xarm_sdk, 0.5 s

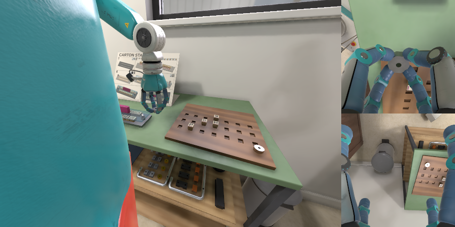R 450 -108 410, -1 0 -100, 0 100 0, 126, tips 0 -73 123, 72 0 123, 0 72 123, -72 0 123. L 259 423 99, 1 0 -100, 6 100 0, 20, tips 0 17 122, 16 0 122, 0 -16 123, -17 0 122. Base. Head 60 30. Camera 122 78 291, 43 75 -50, 87 -50 0
right.set_servo_cartesian([450.1, -107.6, 409.8, 179.9, -0.3, 180.0])
right.set_gripper_position(850)
right.move_thumb(0.0, -72.6, 123.2)
right.move_index(72.4, 0.0, 123.3)
right.move_middle(0.0, 72.4, 123.3)
right.move_ring(-72.4, 0.0, 123.3)
left.set_servo_cartesian([259.4, 422.7, 98.6, 180.0, 0.3, 176.3])
left.set_gripper_position(132)
left.move_thumb(0.0, 17.0, 122.3)
left.move_index(16.0, 0.0, 122.3)
left.move_middle(0.0, -16.0, 122.7)
left.move_ring(-16.9, 0.0, 122.4)
base.move(0.0, 0.0, 0.0)
head.move(59.9, 30.0)

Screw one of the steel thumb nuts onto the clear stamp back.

right.set_servo_cartesian([449.9, -107.7, 409.9, 179.9, -0.3, 180.0])
left.set_servo_cartesian([188.3, 523.3, 97.9, 179.9, 0.3, 176.3])
left.set_gripper_position(33)
left.move_thumb(0.0, 1.4, 114.2)
left.move_index(-6.4, 0.0, 109.1)
left.move_middle(0.0, 7.7, 108.6)
left.move_ring(5.7, 0.0, 109.4)
base.move(0.0, 0.1, 0.0)
